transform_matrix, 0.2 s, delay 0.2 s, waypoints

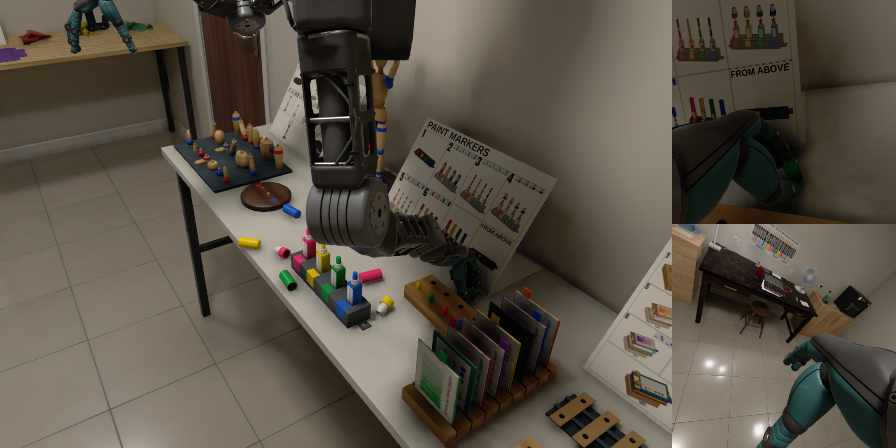R 511 -141 1302, 0 0 -100, 100 0 0, 96, tips 15 -12 123, 23 106 124, 6 106 125, -10 40 66. L -279 82 819, -31 22 -93, 58 82 0, 21, tips 15 -26 125, 24 -64 126, 6 -60 126, -10 -40 66. Base. Camera 53 982 1585, -2 -84 -54, -100 2 1
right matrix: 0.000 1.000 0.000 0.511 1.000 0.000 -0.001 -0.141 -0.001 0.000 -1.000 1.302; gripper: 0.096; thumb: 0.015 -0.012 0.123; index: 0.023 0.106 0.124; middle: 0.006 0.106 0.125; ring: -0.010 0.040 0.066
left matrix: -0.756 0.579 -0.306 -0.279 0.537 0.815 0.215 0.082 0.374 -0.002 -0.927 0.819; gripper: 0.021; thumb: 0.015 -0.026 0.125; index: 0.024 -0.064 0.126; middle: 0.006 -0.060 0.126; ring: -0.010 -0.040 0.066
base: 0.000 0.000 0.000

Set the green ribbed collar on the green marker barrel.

right matrix: 0.001 1.000 0.000 0.511 1.000 -0.001 -0.001 -0.142 -0.001 0.000 -1.000 1.303; middle: 0.005 0.106 0.125; ring: -0.010 0.039 0.067
left matrix: -0.756 0.579 -0.306 -0.279 0.537 0.815 0.217 0.082 0.375 0.000 -0.927 0.822; gripper: 0.004; thumb: 0.017 -0.044 0.120; index: 0.023 -0.057 0.123; middle: 0.006 -0.052 0.122; ring: -0.010 -0.040 0.063
